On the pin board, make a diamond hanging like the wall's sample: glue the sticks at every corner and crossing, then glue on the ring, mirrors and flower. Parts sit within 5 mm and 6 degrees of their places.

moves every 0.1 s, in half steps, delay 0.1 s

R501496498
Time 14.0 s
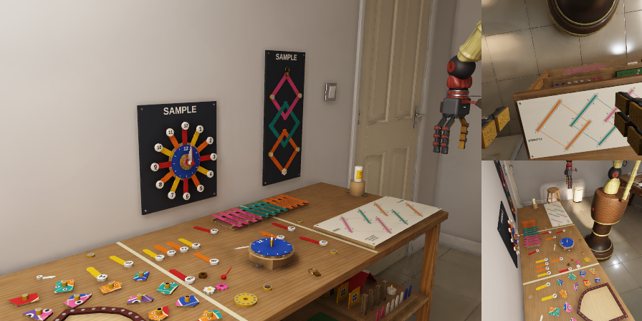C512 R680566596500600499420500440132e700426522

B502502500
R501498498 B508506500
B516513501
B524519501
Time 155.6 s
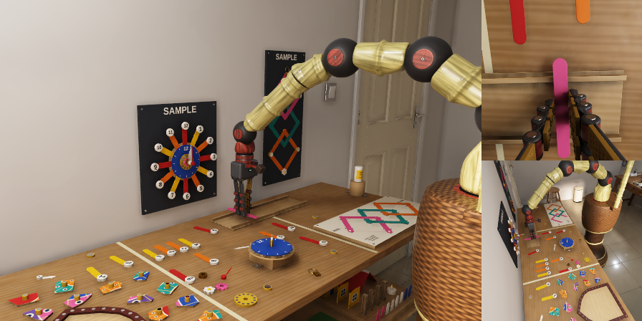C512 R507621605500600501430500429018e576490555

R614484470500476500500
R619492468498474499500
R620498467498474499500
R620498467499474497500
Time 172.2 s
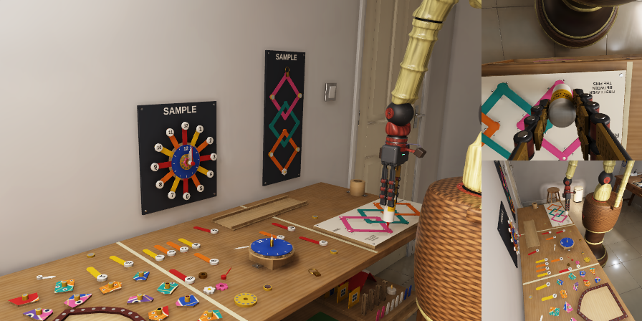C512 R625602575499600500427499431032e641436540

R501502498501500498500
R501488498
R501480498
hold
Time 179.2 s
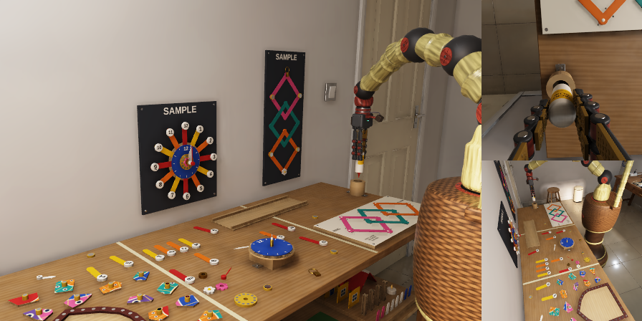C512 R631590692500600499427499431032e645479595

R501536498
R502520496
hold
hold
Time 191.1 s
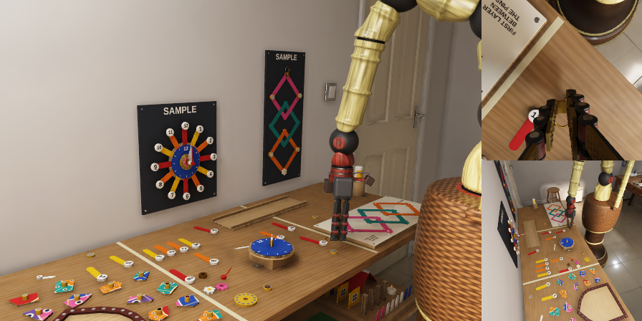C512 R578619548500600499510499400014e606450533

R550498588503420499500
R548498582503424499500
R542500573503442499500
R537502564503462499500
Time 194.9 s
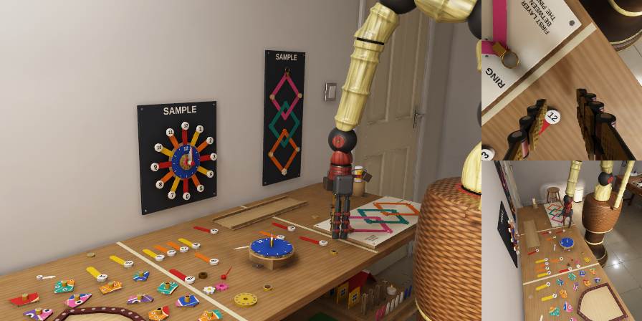C512 R575619549501600502505502400042e604450532

R469512451
R477514461
R487508478
hold
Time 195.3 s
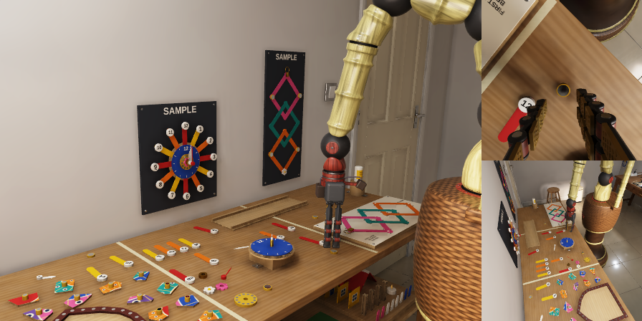C512 R568622540500600500497500400042e598453525

hold
hold
hold
R512506499500500500486
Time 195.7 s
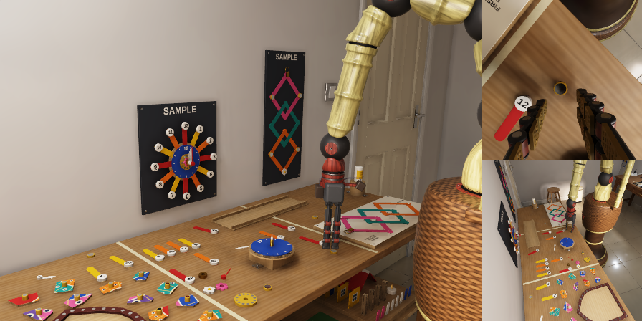C512 R568622540500600500497500400042e598453525

R522516500
R527522500
R521520502
R513518500
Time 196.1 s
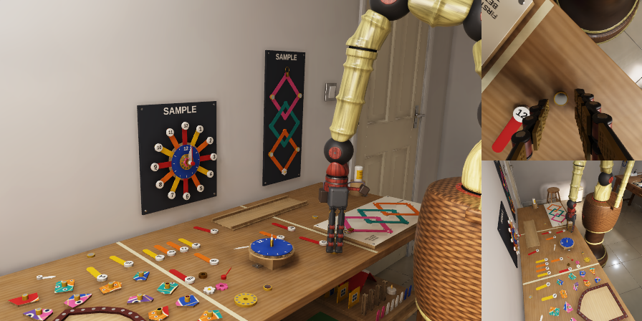C512 R572626540500600500497500400032e597455527

R505514498
R501508498
hold
R502500501
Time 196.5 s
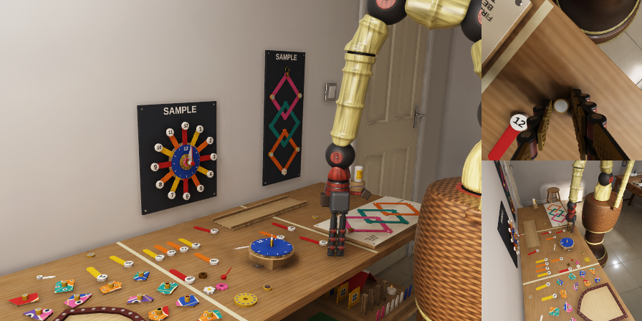C512 R573628540500600500497500400027e596457528

hold
hold
R502498501
R502498501502502501490
hold
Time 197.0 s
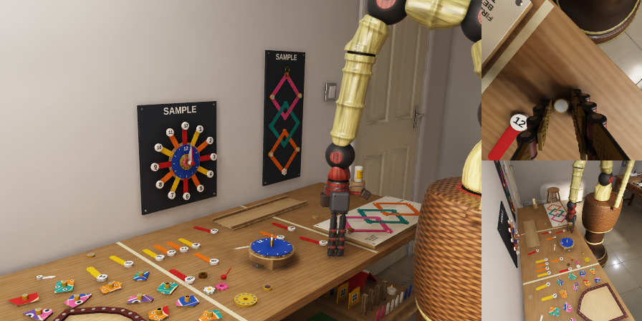C512 R573628540500600500497500400028e596457528

hold
R503498499
hold
hold
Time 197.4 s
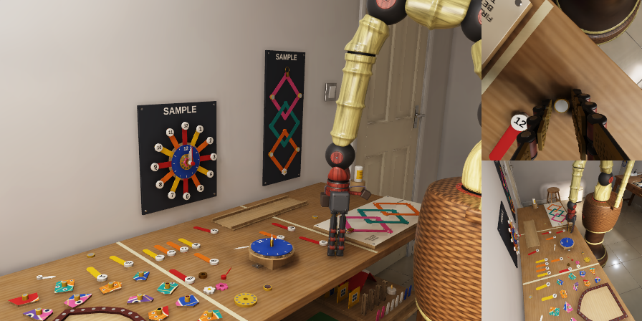C512 R573628540500600500496500400027e596457528

hold
hold
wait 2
R503476499
R507458504
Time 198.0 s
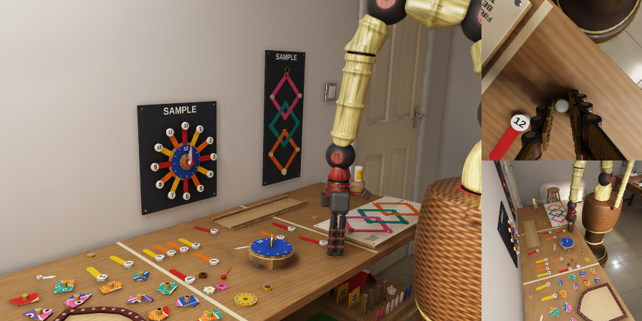C512 R573628540500600500496500400020e596457528

R530448524
R564456546
R586472568
R596486576
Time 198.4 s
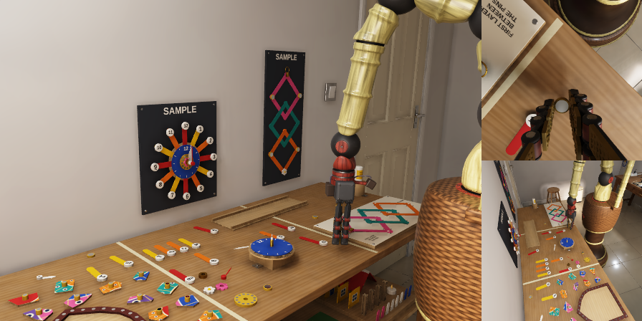C512 R578620544500600501496501400020e604450529

R600496577
R600498577
R602500578
R602498578
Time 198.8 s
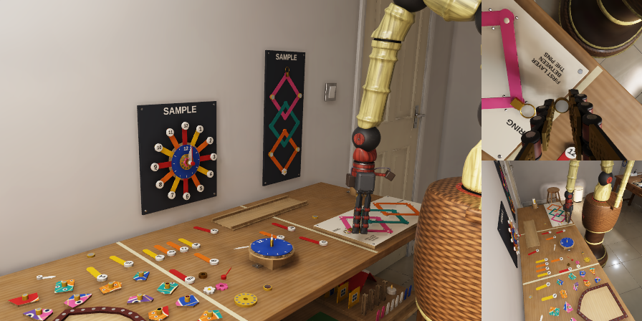C512 R598619559499600500496500400020e616448540

R603498579
R603498579
R602498578
R602498578
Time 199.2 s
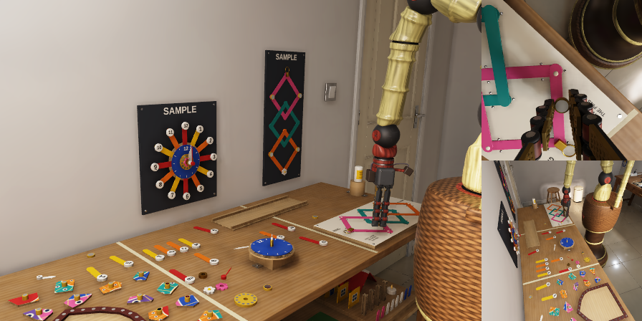C512 R617619575499600500496500400020e631448551

R602498578
R602498578502498496500
R603498576
R600498577
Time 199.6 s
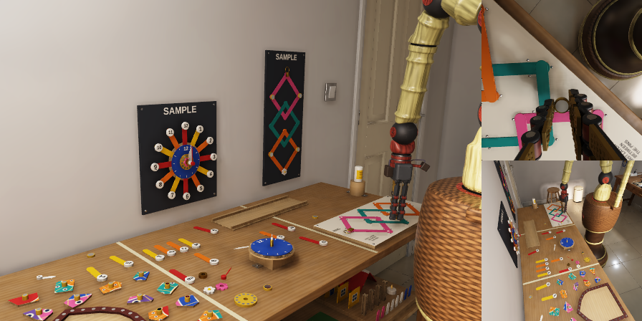C512 R640619592499600500497500400020e649450561

R600498577
R595500573
R585504563
R568504552
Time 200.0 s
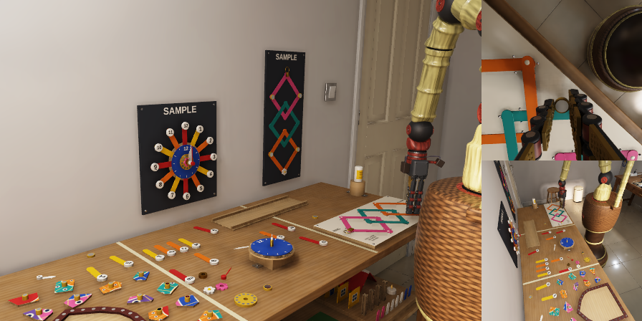C512 R657619606499600500497500400020e658452566

R552508540
R539510529
R523508516
hold
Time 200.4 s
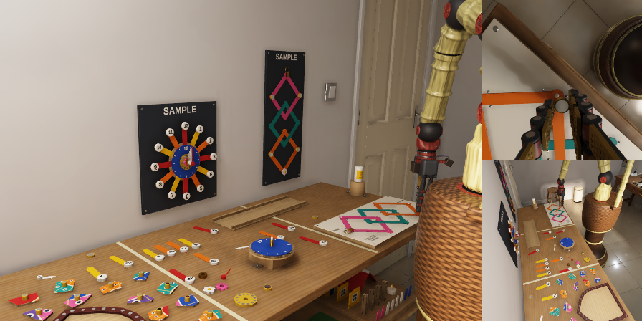C512 R668621615499600500497500400020e665456571

R501496498
hold
hold
hold
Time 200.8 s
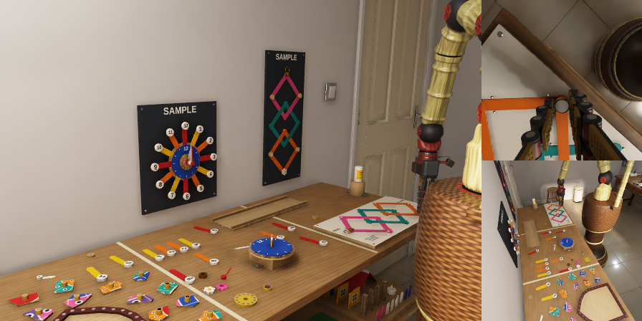C512 R670621616500600500497500400020e666457571

hold
R499498497
hold
hold
R499496497
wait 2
R498502499
R498510499500502500500
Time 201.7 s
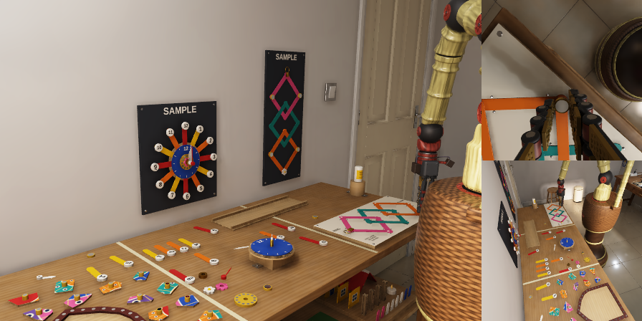C512 R669622616500600500497500400020e666457571

R496512498
R499510497
R499506497
hold
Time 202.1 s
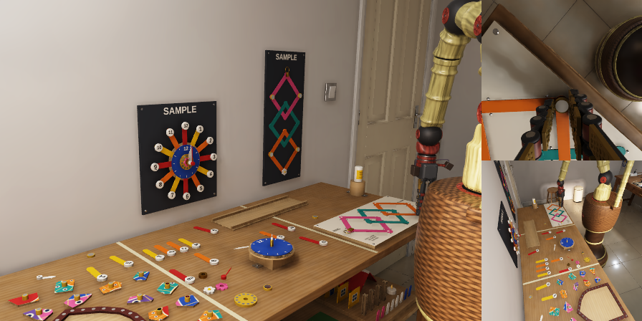C512 R669625616500600500496500400020e666459573

R499500497
hold
R499498497
R499496497500500500506
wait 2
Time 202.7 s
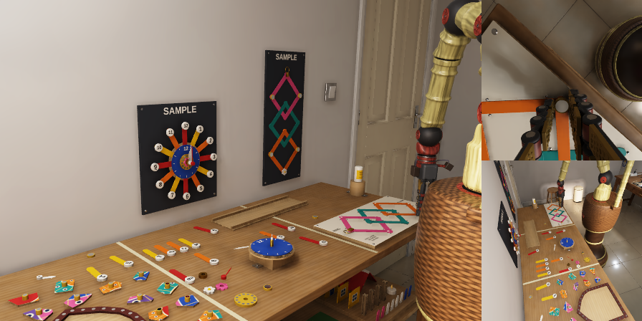C512 R669625616500600500496500400020e666460573

hold
R501496498
hold
hold
hold
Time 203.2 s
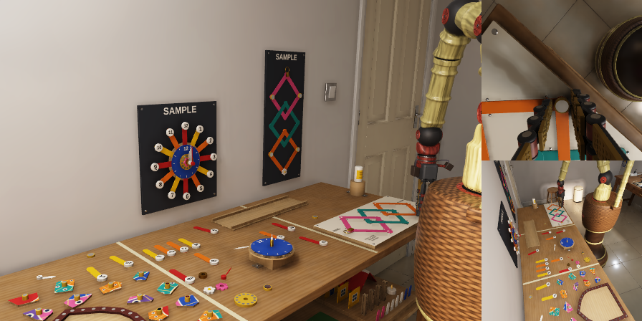C512 R669625616500600500496500400026e666459573

R493478496
R480462495500500500516
R443462493
R404478485
R378490485
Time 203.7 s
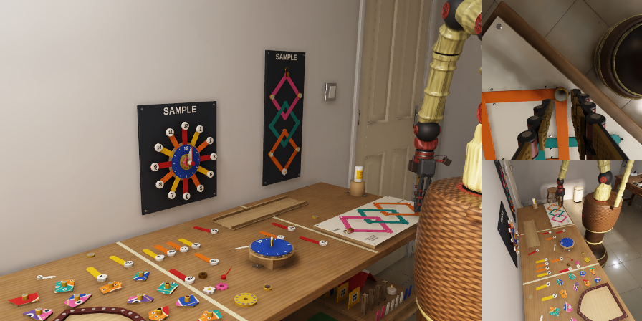C512 R662619615500600500496500400027e659455569

R371496484
R371498484
R372498482
R370496482
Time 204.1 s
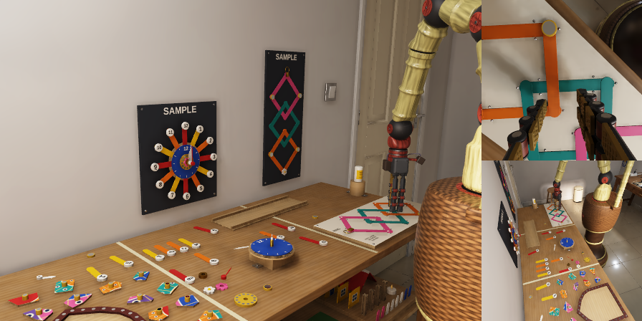C512 R639619613501600500496500400042e647455568

R370496482
R371498484
R371498484
R371498484
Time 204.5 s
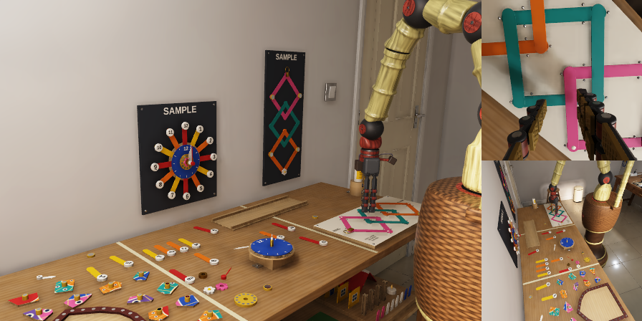C512 R613619610501600500496500400042e631456565

R371498484
R371498484
R371498484
R374498483
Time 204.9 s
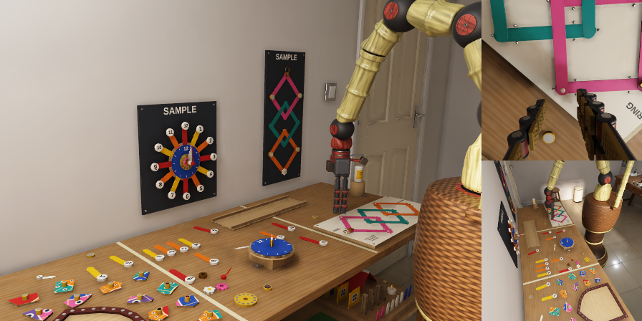C512 R587619607501600500496500400042e616459562

R378498485
R393502486
R411506489
R435512492
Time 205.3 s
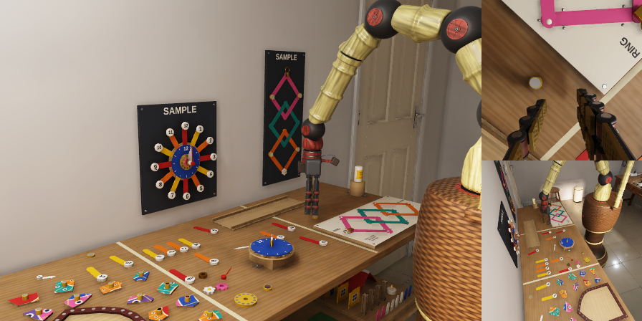C512 R560619604501600500496500400042e601465558

R451514495
R474508498501498503500
R492502498
hold
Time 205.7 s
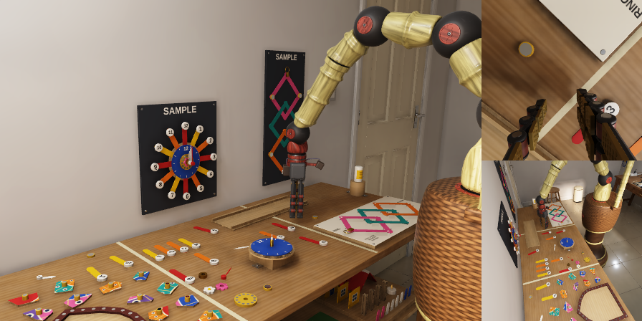C512 R551622603501600500497500400042e597469558

hold
hold
hold
hold
R504496502
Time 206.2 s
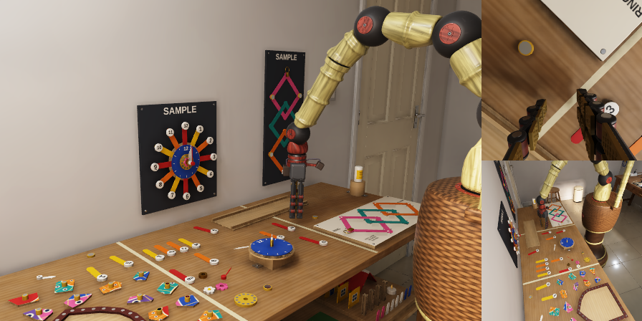C512 R551622603500600500497500400042e597469558

hold
hold
hold
R520498510
R537498523
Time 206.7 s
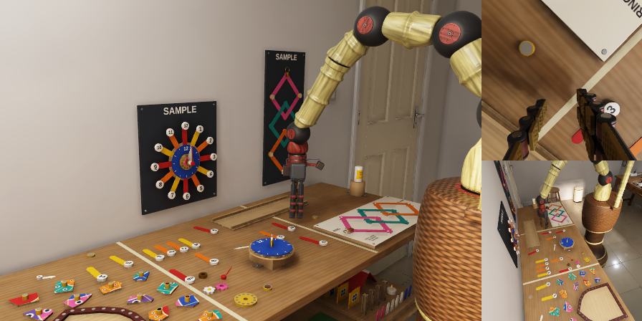C512 R552622604500600500497500400042e597469558

R564496541
R577494552
R570496547
R551496532
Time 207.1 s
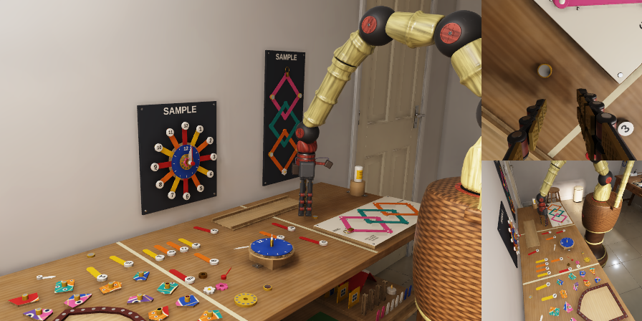C512 R562622611500600500497500400042e603468562

R526496515
R511496505
hold
hold
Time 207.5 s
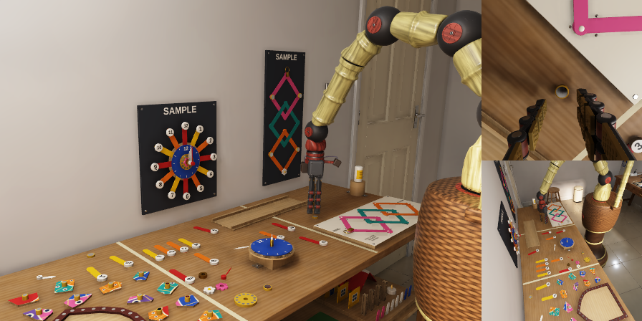C512 R569622615500600500497500400042e607468565

R508506497500502500486
R517516497
R520524497
R514520498
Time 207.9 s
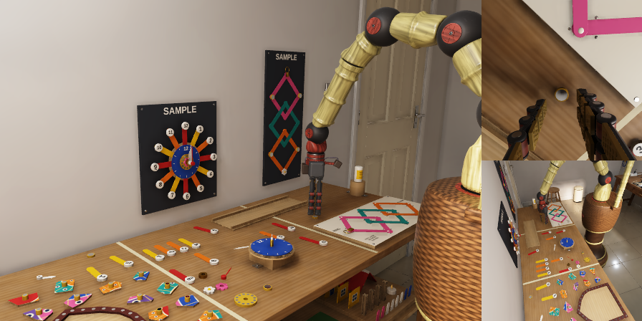C512 R571624615500600500496500400042e607469566

R508518497
R505514498
R503508499
hold
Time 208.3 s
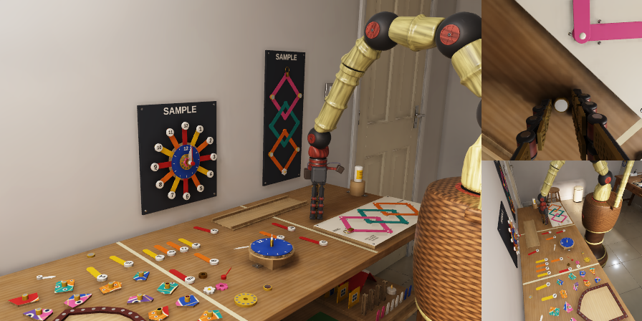C512 R572628615500600500496500400028e607471567

hold
hold
R502498501500500500490
hold
R502498501502500501500
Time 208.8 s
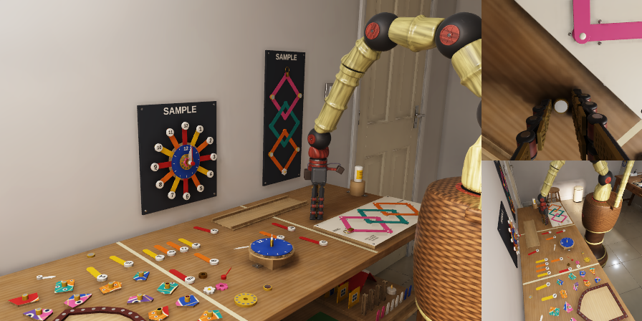C512 R572628615500600499496499400028e607472567

hold
hold
hold
hold
